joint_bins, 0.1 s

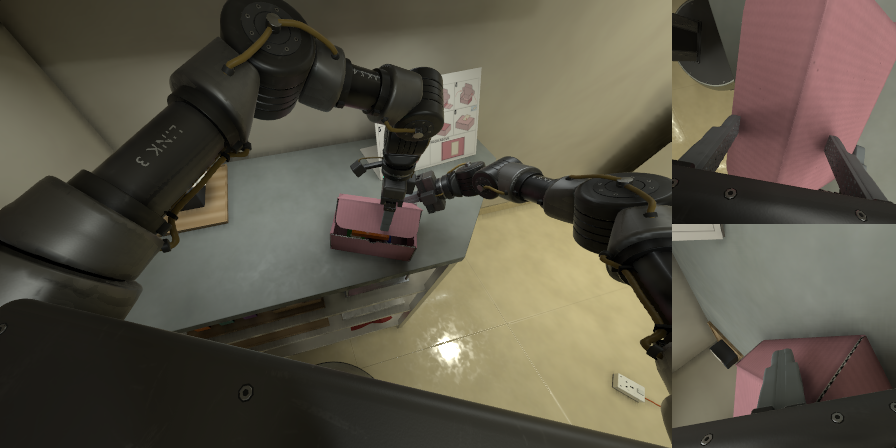R joints 78 18 -118 51 -13 46 -9, 659 -78 61, 0 79 -61, -34 -58 -74, 0. L joints 103 -11 -118 71 -65 27 83, 530 -32 161, -9 0 -100, 100 1 -9, 90. Torso joints 827. Base. Head 11 54. Camera 121 14 653, 57 12 -81, 20 -98 0

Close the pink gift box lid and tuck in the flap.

128 128 128 128 128 128 128 0 129 131 131 142 130 108 139 186 128 128 128 128 128 128
